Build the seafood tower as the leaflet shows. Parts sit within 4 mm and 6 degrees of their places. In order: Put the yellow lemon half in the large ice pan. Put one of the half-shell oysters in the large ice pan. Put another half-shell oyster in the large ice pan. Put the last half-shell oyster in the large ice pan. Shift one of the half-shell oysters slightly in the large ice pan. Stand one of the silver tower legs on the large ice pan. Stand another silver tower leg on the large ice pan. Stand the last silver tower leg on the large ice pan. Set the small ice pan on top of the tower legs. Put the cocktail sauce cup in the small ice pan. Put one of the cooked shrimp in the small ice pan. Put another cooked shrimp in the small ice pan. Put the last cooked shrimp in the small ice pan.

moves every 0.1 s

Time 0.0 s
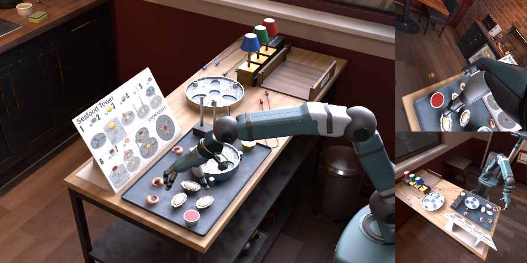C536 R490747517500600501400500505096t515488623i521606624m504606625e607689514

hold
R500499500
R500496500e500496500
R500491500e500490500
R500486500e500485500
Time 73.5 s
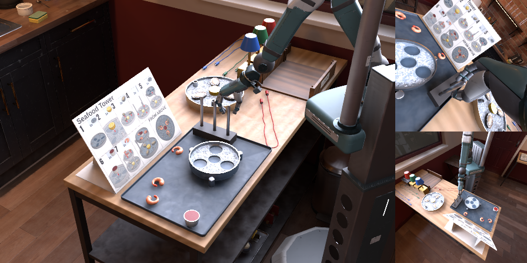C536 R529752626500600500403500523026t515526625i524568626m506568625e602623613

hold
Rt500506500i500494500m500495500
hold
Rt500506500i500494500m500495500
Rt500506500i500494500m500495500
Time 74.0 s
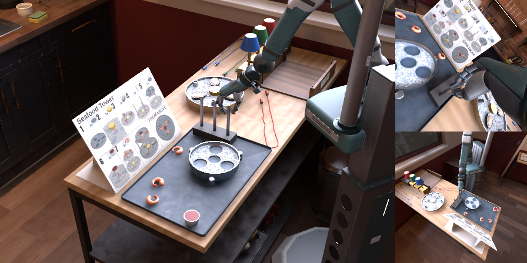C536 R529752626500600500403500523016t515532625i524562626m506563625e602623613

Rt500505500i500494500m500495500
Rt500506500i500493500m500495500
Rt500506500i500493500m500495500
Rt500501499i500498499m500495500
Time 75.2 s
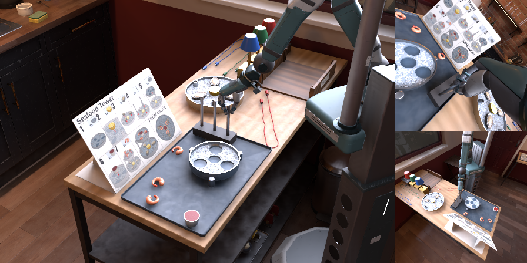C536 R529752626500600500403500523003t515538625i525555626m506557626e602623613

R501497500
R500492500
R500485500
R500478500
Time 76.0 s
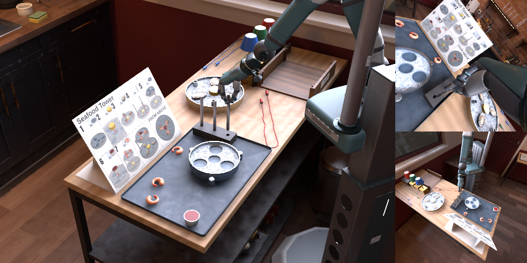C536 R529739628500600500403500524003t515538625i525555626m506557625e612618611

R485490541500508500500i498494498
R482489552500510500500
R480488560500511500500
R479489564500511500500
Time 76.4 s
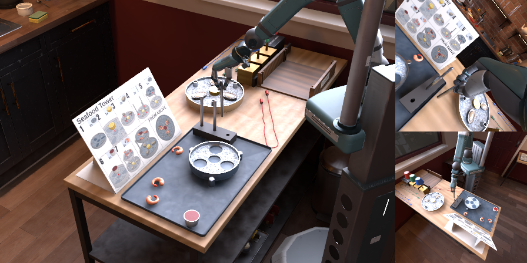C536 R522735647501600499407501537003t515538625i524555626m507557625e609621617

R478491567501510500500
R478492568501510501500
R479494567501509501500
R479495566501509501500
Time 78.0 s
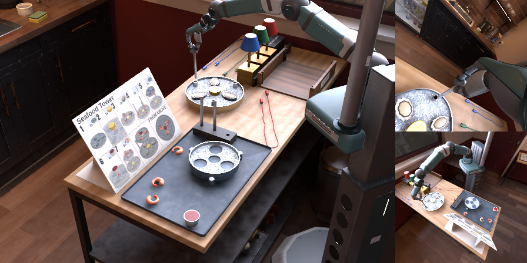C536 R497737724501600500424501565003t515538625i524555626m507557625e586661653

hold
hold
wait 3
R499501499500500500500
R498504498
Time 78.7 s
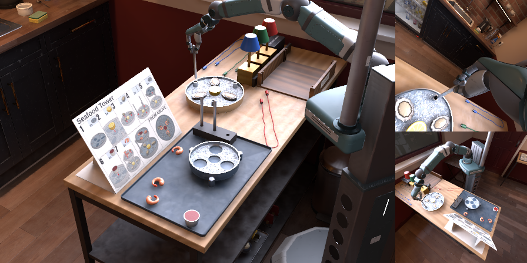C536 R497738724500600500424500565003t515538625i524555626m507557625e586661653

R498508498
R499511499
R500511499
R500509499
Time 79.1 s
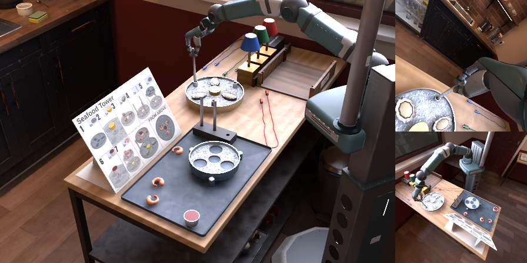C536 R496742724500600500424500565003t515538625i524555626m507557625e585663653

R500505500
hold
hold
hold
hold
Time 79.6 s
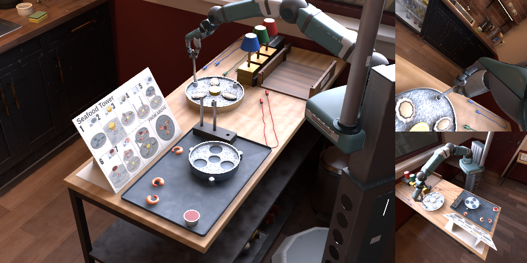C536 R496743724500600500424500565003t515538625i524555626m507557625e585664654

R502505500
R503511500
R504515500
R504514501t502507498i499496498
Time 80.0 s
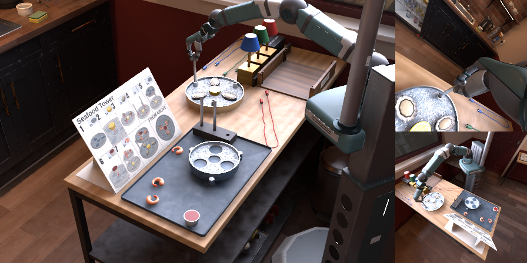C536 R497748724500600500424500565003t515538625i524555626m507557625e585664654

R503509500t501502500i500499500m500499500
Rt500499500i500501500m500501500
Rt500497500i500503500m500504500
Rt500495500i499505500m500505500
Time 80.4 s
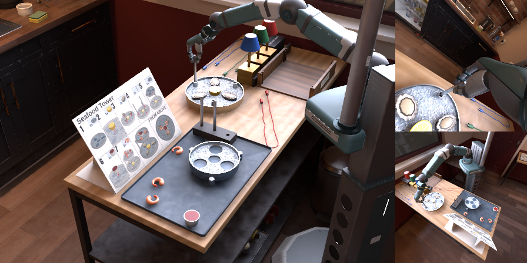C536 R498749723500600500424500565008t515536625i525557626m507559626e585665654

Rt500489499i501515500m500512499
Rt500491499i499511499m500509500
Rt500495500i499506499m500504500
Rt500499500i499500499m500499500
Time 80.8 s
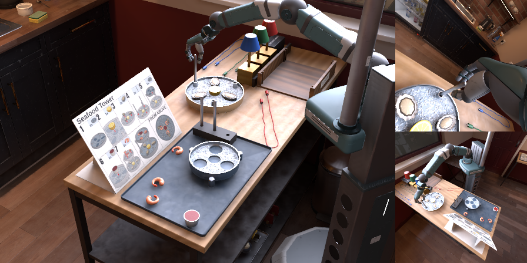C536 R498749724500600500424500565026t515527625i524568626m507568625e585665654

hold
Ri500499500
hold
hold
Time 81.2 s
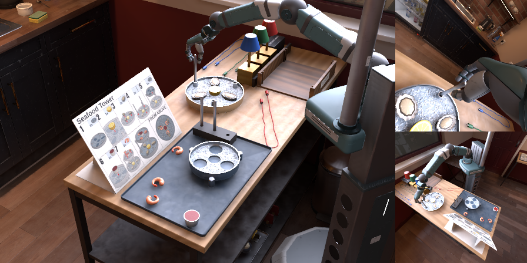C536 R498749724500600500424500565025t515527624i524567626m507567625e585665654

hold
R500494500
R500486500
R501477500
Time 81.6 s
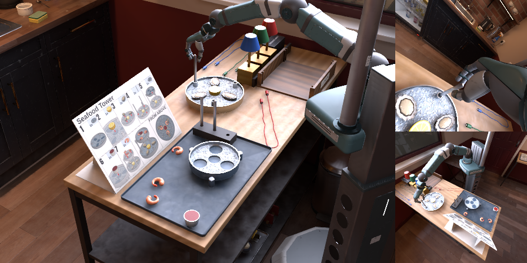C536 R498746724500600500424500565025t515527624i524567626m507567625e585664654

R502472497t500499500m500501500
R504473484500499500500
R507478469500497500500
R511482452500495500500
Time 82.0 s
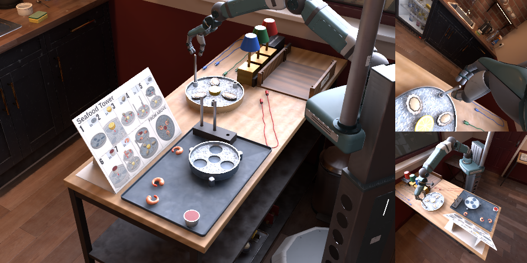C536 R500735715500600500422500563026t515526624i524567626m507568625e588653649

R514485442500494500500
R515489437500493500500
R515494436499493499500
R515499434499492499500
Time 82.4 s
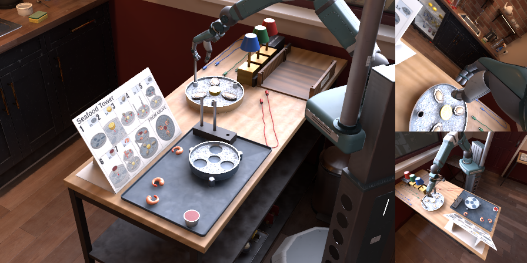C536 R506732690500600500416500555026t515526624i524567626m507568625e595636637

R515503433499491499500
R514506434500491499500
R514508434499490500500
R514510433499490500500
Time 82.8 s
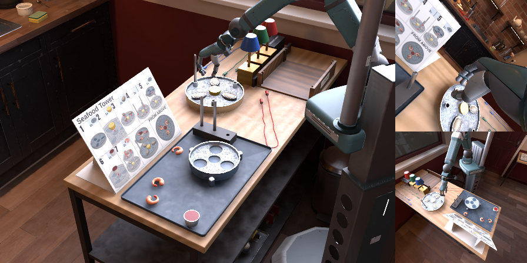C536 R511734663500600501410499543026t515526624i524567626m507568625e601627625

R514511434499490500500
R513511439499490499500
R511511446500490499500
R508509459500492499500
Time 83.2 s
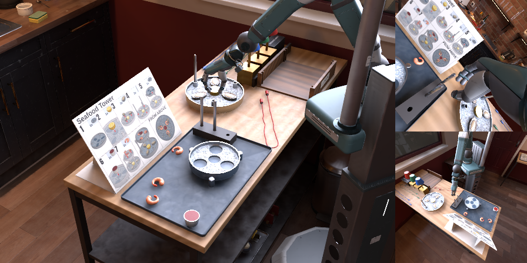C536 R516739640500600501405500530026t515526624i524567626m507568625e604623617

R504505474499496500500
R502502487499498500500
hold
hold
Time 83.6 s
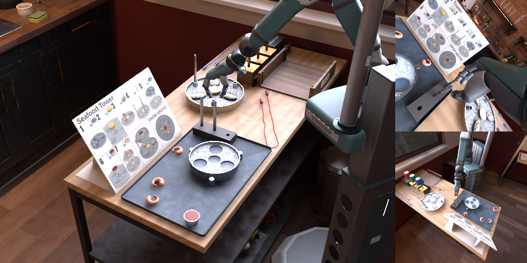C536 R517739635500600500404500527026t515526624i524567626m507568625e604623615

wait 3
R500500500
hold
hold
R500505500
R500512499
R499521498
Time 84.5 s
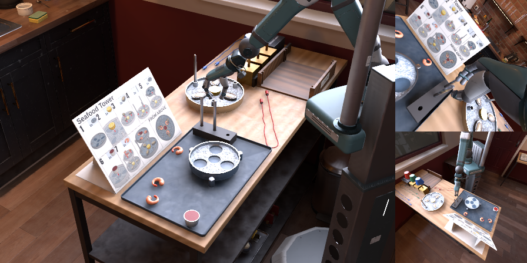C536 R517742635500600500404500527026t515526624i524567626m507568625e602624615

R499527498
R500524498
R500517498
R500508499
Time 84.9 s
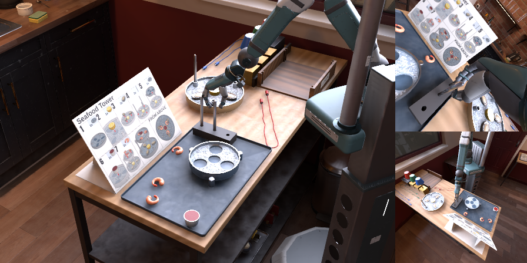C536 R517751634500600500404500527026t515526624i524567626m507568625e596628616

hold
hold
Rt500506500i500494500m500495500
hold
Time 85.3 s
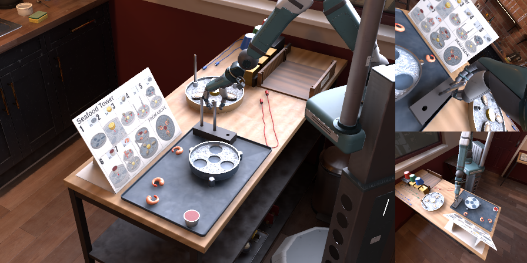C536 R517752634500600500404500527021t515529625i524564626m507565625e596628616

Ri500494500m500495500
Rt500505500i500494500m500495500
Rt500505500i500494500m500495500
Rt500505500i500494500m500495500
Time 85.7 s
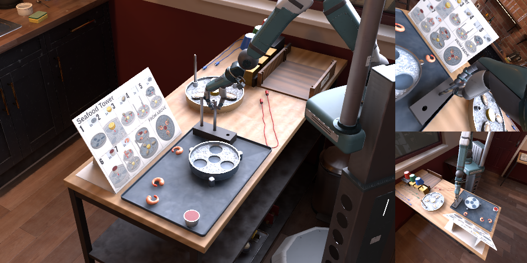C536 R517752634500600500404500527008t515535625i524557626m507559625e596628616

Rt500505500i500493500m500495500
Rt500500499i500499499m500495500
Rm500497500
Rt501506498i499495498m500499499
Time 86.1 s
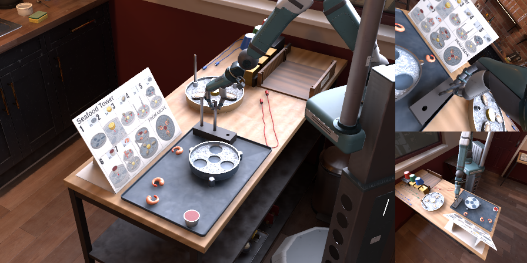C536 R517752634500600500404500527006t515534624i524555625m507555626e596628616

Rt501510498
Rt501508498
Rm500498499
Rt501505499
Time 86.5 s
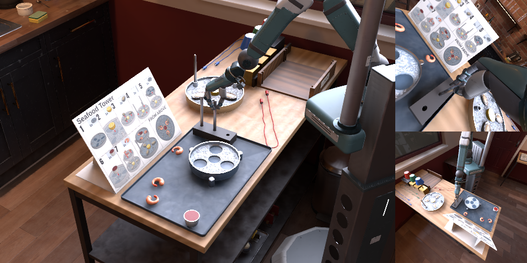C536 R517752634500600500404500527004t514537624i525554626m507557625e596628616

Rt501506499
hold
R500497500
R500492500
R500484500
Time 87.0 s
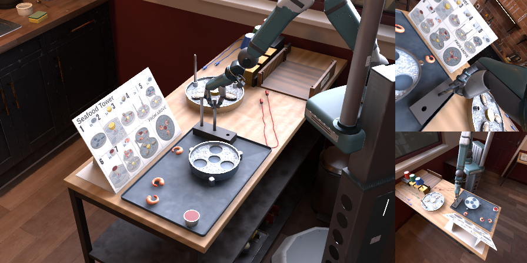C536 R516750634500600500404500527004t514536625i524554626m507557625e597627616

R501478500t502507498
R501476501m499497499
R501477503t502508497i499495498m499496498
R503481514500503500500
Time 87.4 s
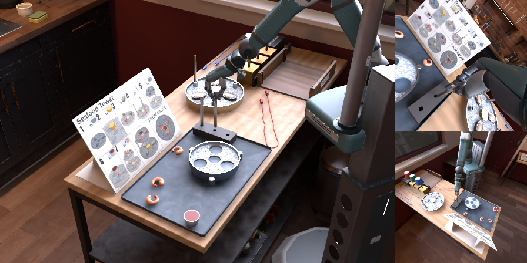C536 R517740635500600500404500527003t515537624i525553626m506556625e603623615

R507486527500506500500
R512488542500509500500
R515487554500512500500
R518488562500513500500
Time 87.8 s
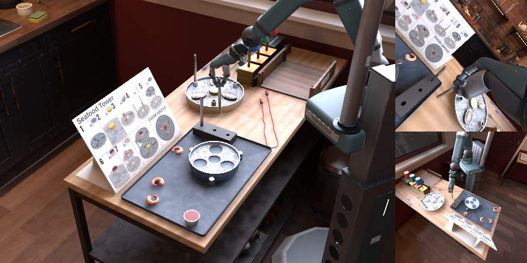C536 R522735653500600499409500541002t515537624i525553626m506556625e608621618

R519489567500514500500
R519491569500514500500
R520492570500514500500
R521494570500514500500
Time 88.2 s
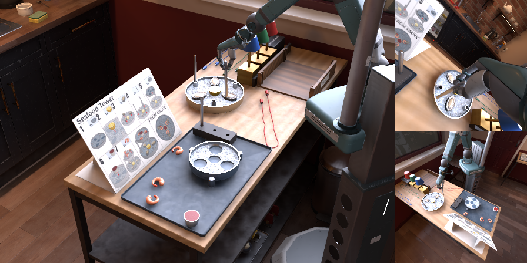C536 R529732676500600499417500556002t515537624i525553626m506556625e611622626

R521496570501513500500
R520500570501512500500
R520503569501512500500
R519505563500511500500
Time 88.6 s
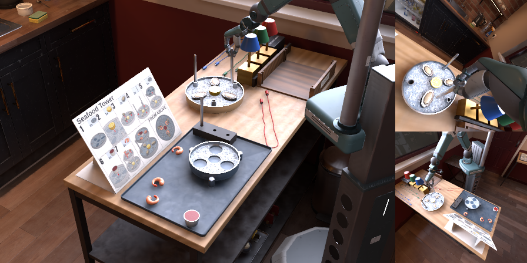C536 R538731706500600500430500572002t515537624i525553626m506556625e611626636

R517506553500509500500
R513508539501506500500
R508510526501504500500
R504511513
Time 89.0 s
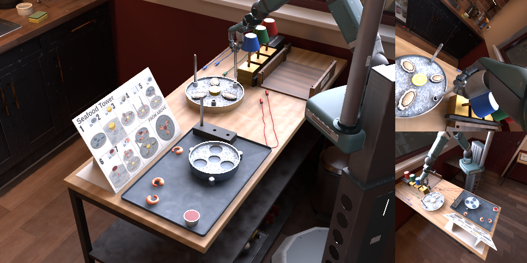C536 R542735720500600499436501577002t515537624i525553626m506556625e610631645

R502511505
R501507501
hold
hold
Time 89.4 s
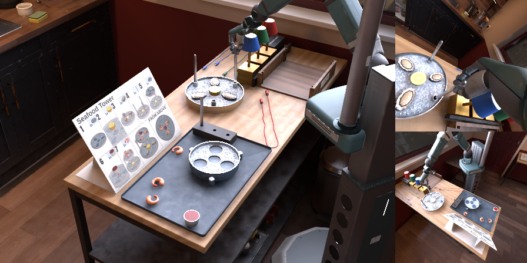C536 R543738721500600500436500577002t515537624i525553626m506556625e609633646

hold
hold
hold
hold
R500503500
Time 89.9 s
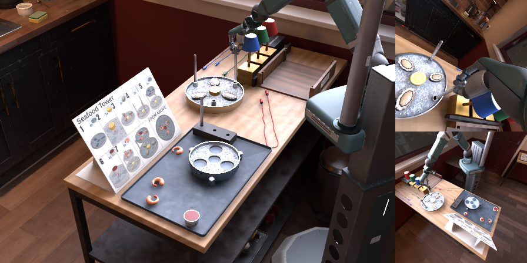C536 R543737721500600500436500577002t515537624i525553626m506556625e609633646

R500506500
R500509500
R500511500
R500511500
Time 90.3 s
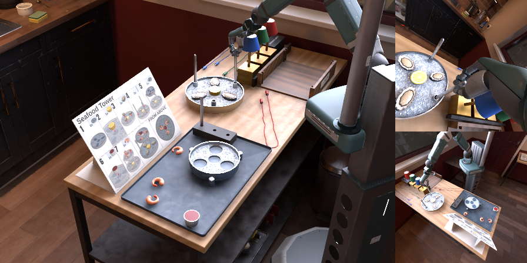C536 R543741721500600500436500577002t515537624i525553626m506556625e608634648

R500509500
hold
R500501500
hold
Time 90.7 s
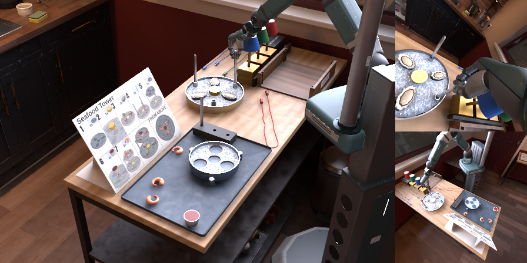C536 R542743721500600500436500577002t515537624i525553626m506556625e607635649

hold
R501505499
R502511499
R503514499
R502513499t501505499i498496499m500498499
